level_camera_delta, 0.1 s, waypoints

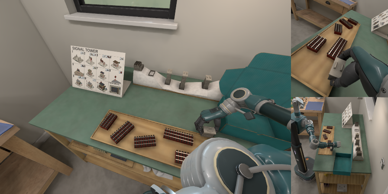R 295 542 284, -7 94 -33, -98 -1 18, 49, tips 15 3 125, 24 66 126, 6 69 125, -10 41 57, -21 40 52. Base. Head -42 46. Camera 607, 0 72 70, 100 0 0

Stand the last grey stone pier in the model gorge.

R456495590499532500485t501518500i498489497m500492497r500500500l500500500 B500500500 E503499
